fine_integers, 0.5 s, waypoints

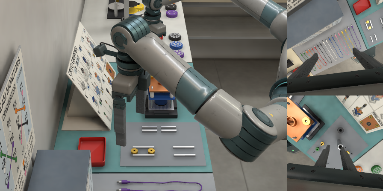R 664 -228 933, 0 0 -100, 84 -55 0, 38. L 452 560 1212, 0 0 -100, 0 -100 0, 128. Base. Camera 105 1450 1979, 27 -77 -58, -94 -34 1
66380,-22822,93298,27636,14934,20,3832,45153,56001,121174,31407,25,-26,12800,0,0,0

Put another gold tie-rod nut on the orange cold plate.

69342,-31387,89317,21736,22696,40,3832,45158,56023,121155,31415,24,-18,12800,2,-6,3
